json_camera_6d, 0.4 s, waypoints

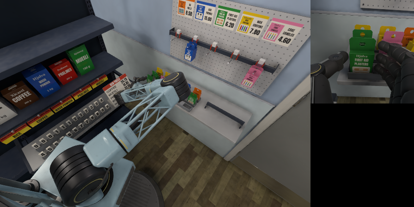R -50 -181 1151, 67 -50 55, 74 51 -44, 63, tips 0 -44 176, 30 42 178, 0 42 178, -30 42 178. Base. Camera 835, -4 -62 -78
{"arm": {"position": [-0.050, -0.181, 1.151], "rotation": [0.058, -0.698, -0.714, 0.740, 0.510, -0.439], "gripper": 0.063, "thumb": [0.000, -0.044, 0.176], "index": [0.030, 0.042, 0.178], "middle": [0.000, 0.042, 0.178], "ring": [-0.030, 0.042, 0.178]}, "base": [0.000, 0.000, 0.000]}

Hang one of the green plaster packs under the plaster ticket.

{"arm": {"position": [-0.050, -0.181, 1.151], "rotation": [0.059, -0.698, -0.713, 0.740, 0.510, -0.439], "gripper": 0.052, "thumb": [0.000, -0.039, 0.176], "index": [0.030, 0.037, 0.178], "middle": [0.000, 0.036, 0.178], "ring": [-0.030, 0.037, 0.178]}, "base": [0.000, 0.000, 0.000]}
